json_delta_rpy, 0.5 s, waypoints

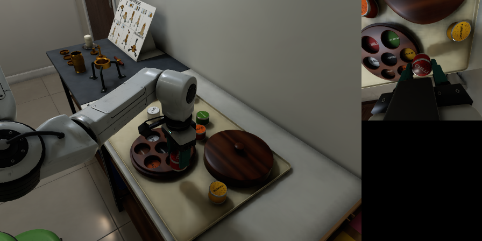R 671 -266 949, 0 0 -100, 0 -100 0, 49. Base. Camera 419 -668 1469, 42 65 -63, 84 -54 0

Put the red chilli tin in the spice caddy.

{"arm": {"position": {"x": 57.8, "y": 127.1, "z": 0.1}, "rotation": {"roll": 0.1, "pitch": -0.1, "yaw": 0.0}, "grip": 0.36}, "base": {"forward": -0.1, "left": 0.0, "turn_left": 0.0}}
